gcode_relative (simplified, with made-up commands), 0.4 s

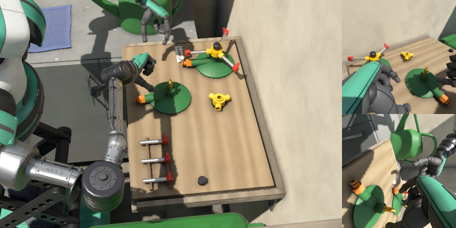R 438 136 140, 62 8 -78, -13 99 0, 47, tips 15 5 124, 15 89 125, 6 44 74, -10 41 65, -22 40 58. L 454 296 156, -14 -58 -80, -98 22 1, 32, tips 15 -14 124, 15 -79 125, 6 -44 75, -10 -40 66, -22 -39 60. Base. Camera 436 -788 1191, 4 60 -80, 100 -6 1

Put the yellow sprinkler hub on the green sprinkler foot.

T1 G91 G1 X105.7 Y-8.3 Z0.9 A-0.2 B1.1 C5.7 S46.2
T1 M100 (ring) 0.0 -1.0 0.8
T1 M100 (little) 0.2 -0.5 1.1
T2 G91 G1 X-14.5 Y22.7 Z-1.2 A1.3 B-0.2 C4.5 S32.3
